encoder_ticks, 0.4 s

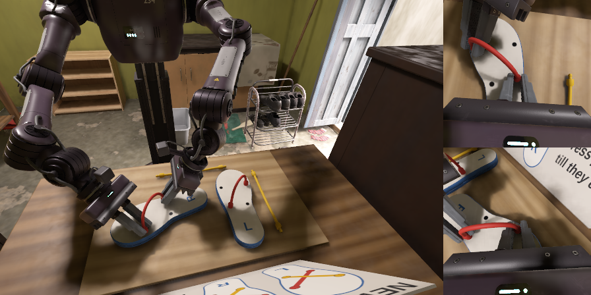R joints 51 16 -35 47 -55 -14 24, 706 -67 49, 42 60 -68, 83 -56 1, 13. L joints 80 10 -103 43 -51 32 40, 626 -8 45, -2 -57 -82, -100 3 0, 13. Torso joints 728. Camera 1031 9 511, -75 25 -61, 29 96 3
2625,2231,1648,2580,1422,1885,2326,13,2956,2162,879,2539,1467,2410,2502,13,728

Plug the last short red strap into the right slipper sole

2631,2225,1643,2564,1418,1881,2326,0,2958,2159,875,2534,1462,2416,2501,0,727
